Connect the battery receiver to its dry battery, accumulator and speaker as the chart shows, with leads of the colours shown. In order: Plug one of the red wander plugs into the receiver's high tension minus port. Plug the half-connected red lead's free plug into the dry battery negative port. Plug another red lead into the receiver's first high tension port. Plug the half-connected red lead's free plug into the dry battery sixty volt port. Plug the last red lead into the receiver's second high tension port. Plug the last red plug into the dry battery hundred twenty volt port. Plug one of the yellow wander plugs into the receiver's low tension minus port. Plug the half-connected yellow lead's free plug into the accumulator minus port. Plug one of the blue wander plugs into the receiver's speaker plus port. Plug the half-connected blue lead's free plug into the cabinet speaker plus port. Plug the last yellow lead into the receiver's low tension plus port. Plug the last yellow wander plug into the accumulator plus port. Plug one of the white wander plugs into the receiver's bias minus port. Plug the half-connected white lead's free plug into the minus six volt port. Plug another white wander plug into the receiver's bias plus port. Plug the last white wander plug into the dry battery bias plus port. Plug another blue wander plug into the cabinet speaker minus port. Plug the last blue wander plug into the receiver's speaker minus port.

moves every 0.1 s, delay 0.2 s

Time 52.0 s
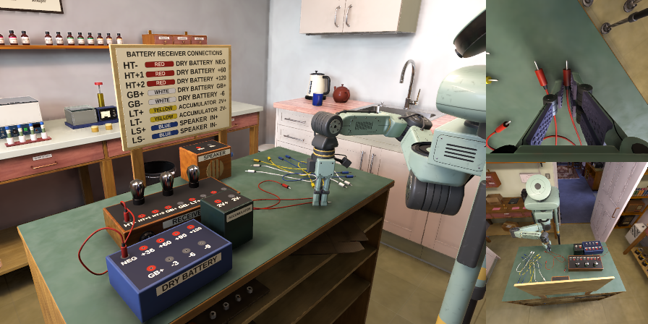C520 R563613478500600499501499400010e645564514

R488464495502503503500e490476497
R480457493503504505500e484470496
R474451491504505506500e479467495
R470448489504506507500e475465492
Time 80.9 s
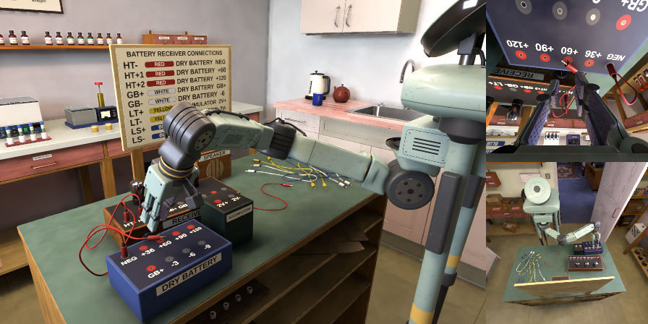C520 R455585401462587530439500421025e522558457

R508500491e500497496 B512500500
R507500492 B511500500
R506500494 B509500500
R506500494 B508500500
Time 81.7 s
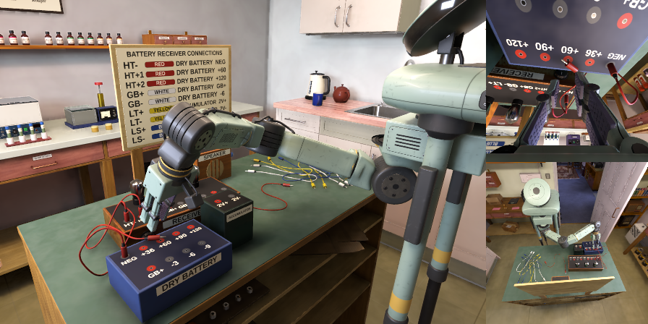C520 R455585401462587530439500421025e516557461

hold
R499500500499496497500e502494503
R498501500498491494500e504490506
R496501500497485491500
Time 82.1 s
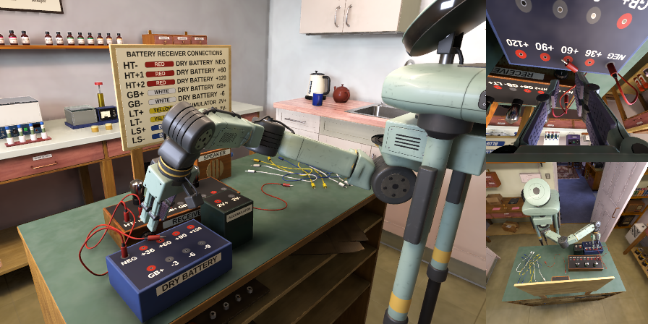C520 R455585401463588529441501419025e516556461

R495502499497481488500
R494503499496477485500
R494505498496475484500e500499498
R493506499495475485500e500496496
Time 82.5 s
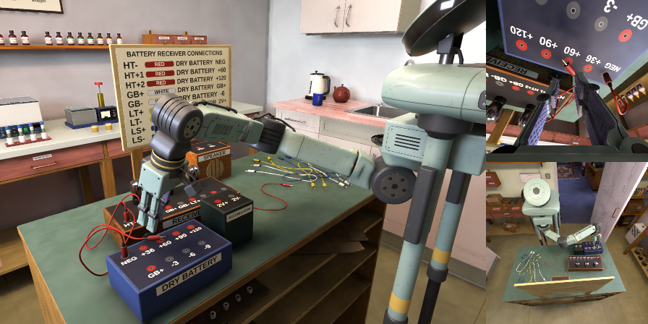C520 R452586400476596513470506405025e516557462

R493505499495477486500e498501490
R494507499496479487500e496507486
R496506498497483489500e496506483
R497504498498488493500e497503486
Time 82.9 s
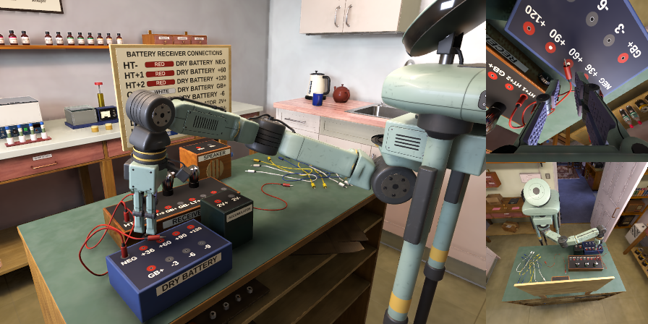C520 R450589400492600503501503400025e516557458

R498503499499492496500
R499502500500496498500
hold
R500500500500500500500
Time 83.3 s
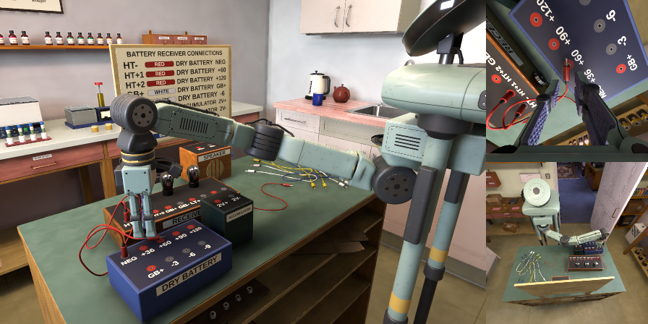C520 R449590400500600500514500401025e515558454

hold
R500498500
R500491500
R500483500
R500474500
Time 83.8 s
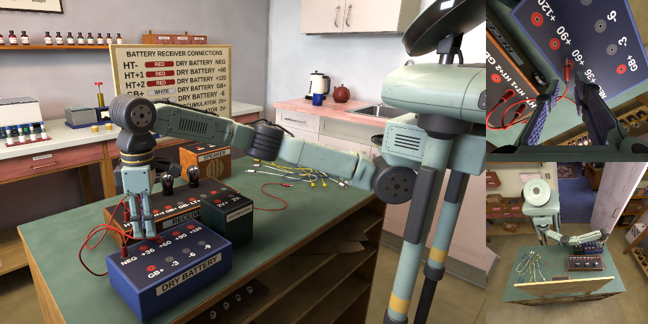C520 R449588400500600500514500401025e515557453

R500468502
R500466511
R499469522
R499478534
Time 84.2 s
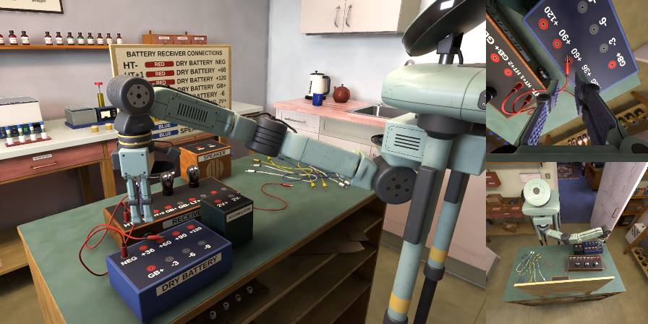C520 R449575401500600500514500401025e517551448

R499490541e505492529
R498496539
R499497532
R499498523
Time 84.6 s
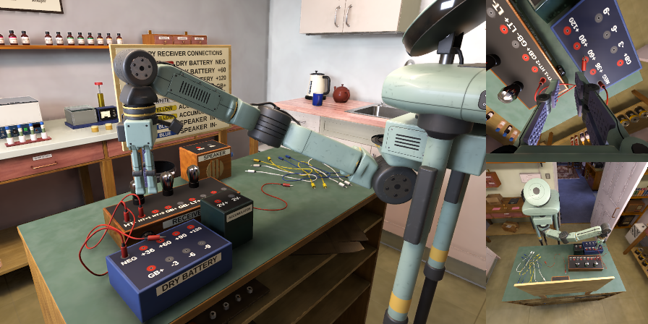C520 R448569418500600500514500401025e519547458

R499499518
R500500509
hold
hold
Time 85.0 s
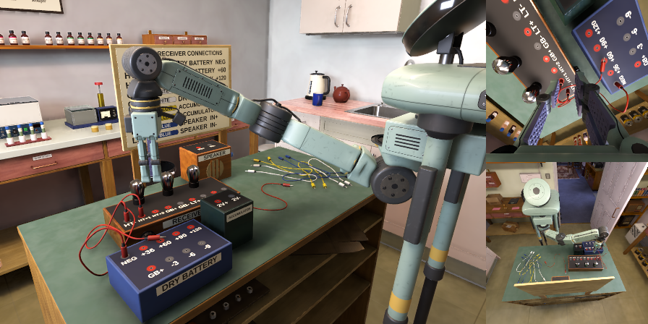C520 R448568425500600500514500401025e520547463

R500500500
hold
hold
hold
hold
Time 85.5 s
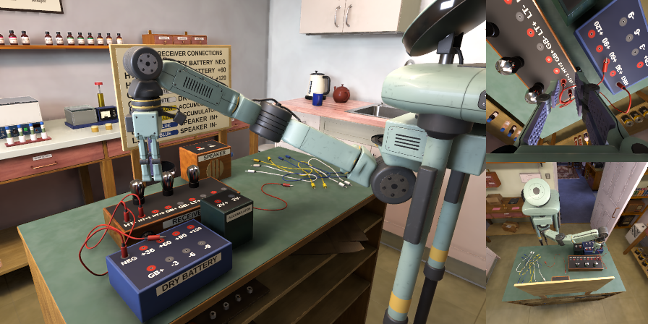C520 R448568425500600500514500401025e520547463

hold
B500501500
B498506500
R499500500 B494513500
R499500499 B491519500
B488525500
B486530500
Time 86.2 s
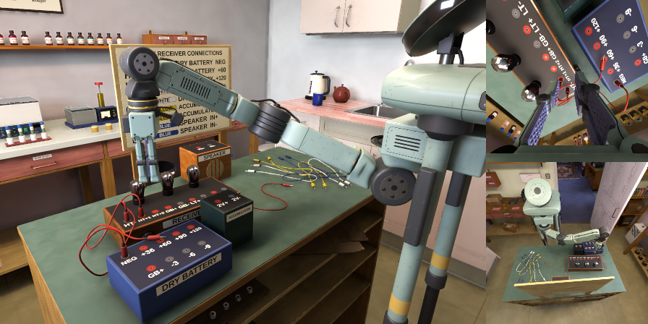C520 R445568419500600500514500401025e518547458

B484534500
B484536500
B482539500
B482540500
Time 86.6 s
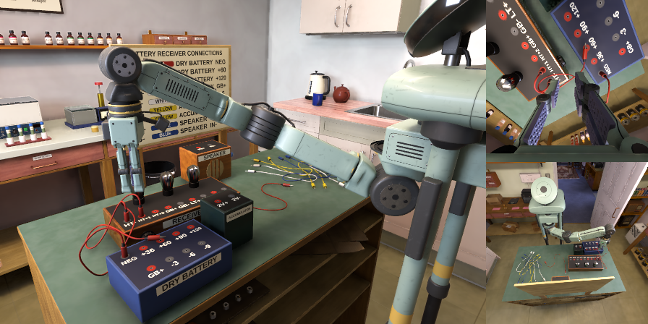C520 R439568404500600500514500401025e512547443

B482541500
B482539500
B483536500
B485533500
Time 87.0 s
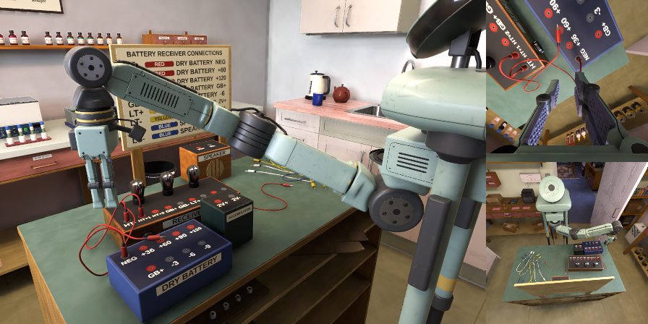C520 R431568386500600500514500401025e504547425

B487529500
B489524500
B491519500
B494513500
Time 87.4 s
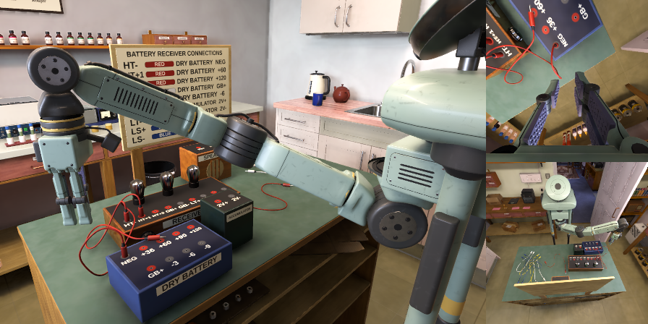C520 R427568374500600500514500401025e499547411

B497507500
hold
hold
hold
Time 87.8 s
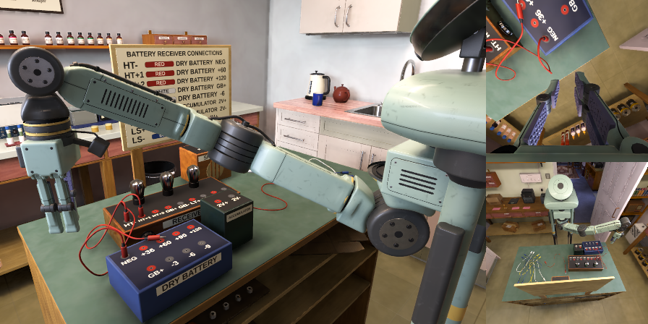C520 R425568371500600500514500401025e497547408

hold
R500500501
R500501510
R500502520e504498515
R499503531
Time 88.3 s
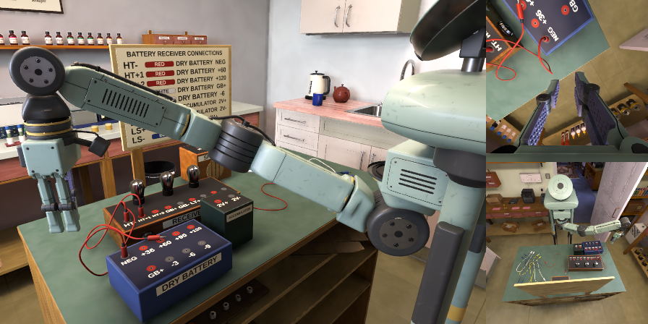C520 R425568371500600500514500401025e498547409

R499504539
R499511543
R499519542
R500532527
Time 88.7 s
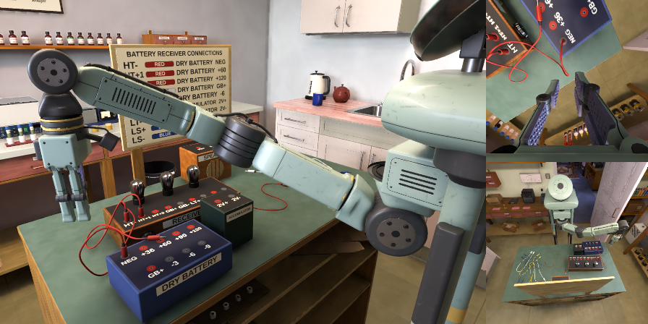C520 R425570386500600500514500401025e500549421

R500544512e505518527
R500550503e505514522
R501549501e503517518
R501543500e501520514
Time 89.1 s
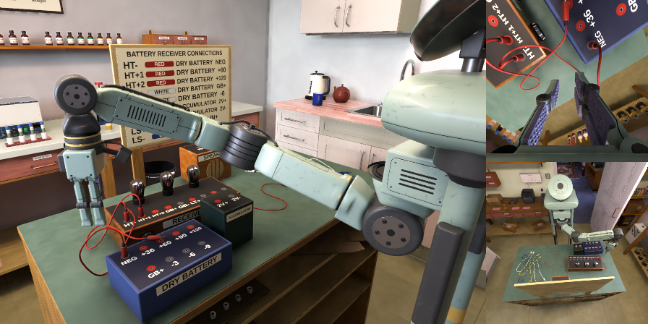C520 R425586396500600500514500401025e502556433

R500536500e500519510
R500528500e502513508
R501521501e501510506
R501510501
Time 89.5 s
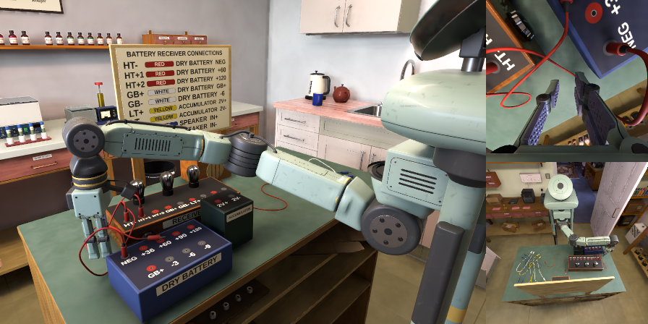C520 R425604396500600500514500401025e503564437

hold
hold
hold
hold
R500491500
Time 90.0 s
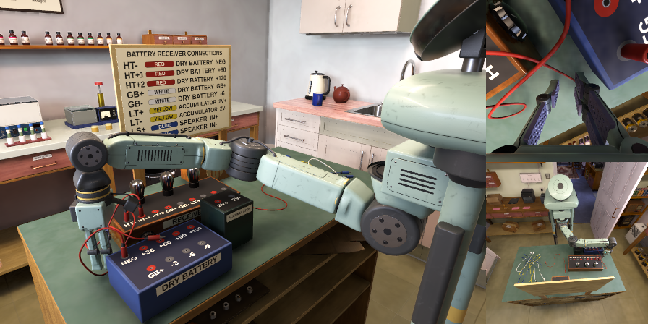C520 R425608396500600500514500401025e503565438

R500481500
R500469500
R500461500
R504456500e501476490
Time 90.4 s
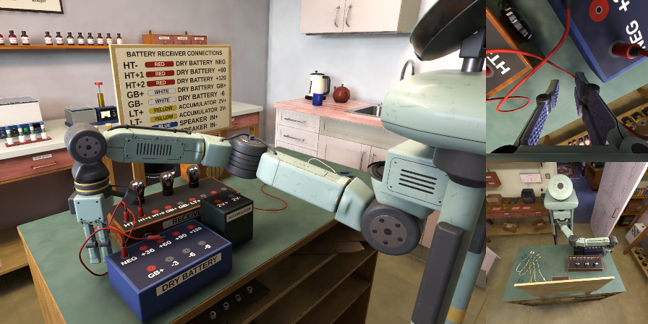C520 R425600396500600500514500401025e503562437

R509459501e505476495
R518470503
R528481505
R533494505
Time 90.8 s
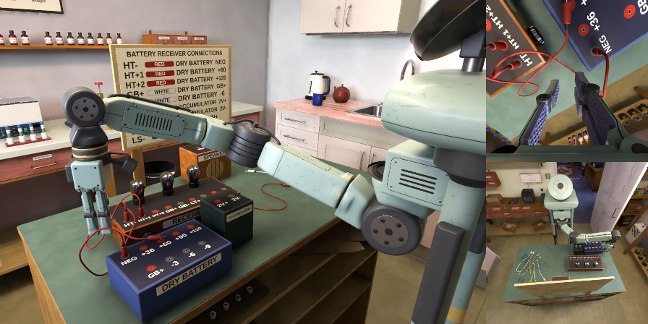C520 R430583397500600500514500401025e505553436

R534504505
R530513505e520502527
R524518504e521495522
R517517502e514497514
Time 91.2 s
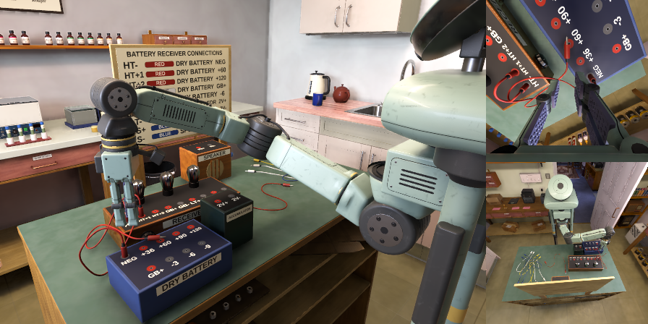C520 R445585399499600500514500401025e514553448

R510515501e507503509
R503509500
hold
hold
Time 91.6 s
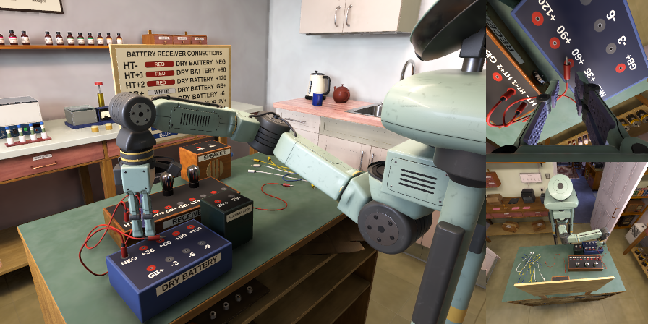C520 R449590399500600500514500401025e518553452

hold
R501504500500500500493
R502508500
R501510501
R500510500
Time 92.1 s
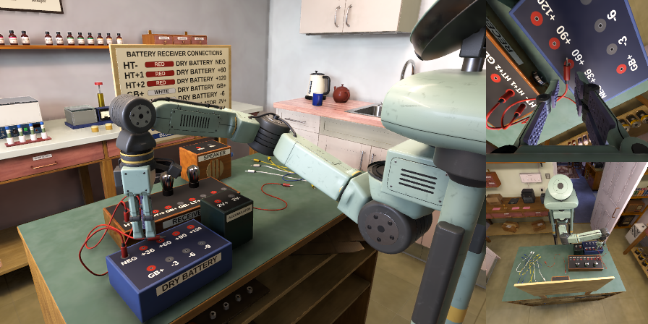C520 R449591399500600500514500401022e518554453

R500508500
R500505500
hold
hold
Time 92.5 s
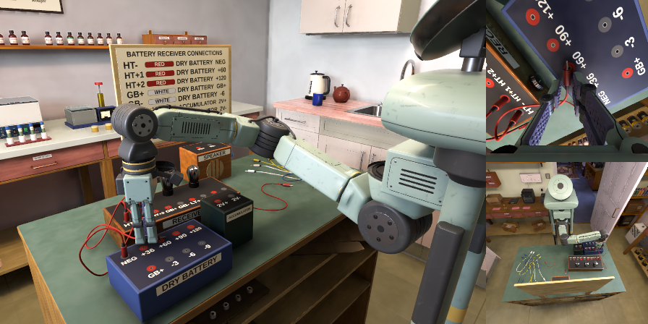C520 R449595400500600500514500401018e518556454

R500500500500501500482
hold
hold
hold
